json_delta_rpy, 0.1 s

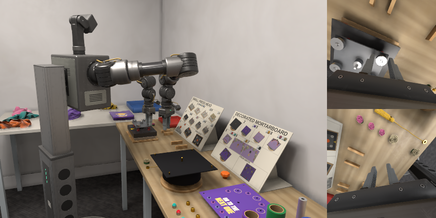R 428 -286 167, 0 0 -100, -95 -31 0, 29. L 510 -14 114, 0 0 -100, -21 -98 0, 38. Base. Camera -514 -1321 611, 64 73 -23, 75 -66 1

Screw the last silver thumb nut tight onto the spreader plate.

{"left": {"rotation": {"roll": 0.0, "pitch": -0.1, "yaw": 11.2}}}
